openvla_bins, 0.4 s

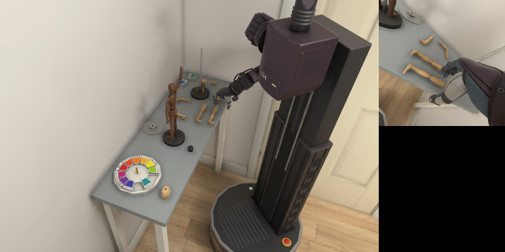R 160 -102 1505, 2 69 72, -84 -38 39, 53, tips 13 6 105, 20 72 106, 5 72 105, -8 34 55, -18 33 50. Base. Camera 1042, 0 -72 -69

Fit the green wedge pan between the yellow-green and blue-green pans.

130 114 138 125 124 125 170 128 128 128 128 128 128 128 128 128 128 128 128 128 128 128 128 128 128
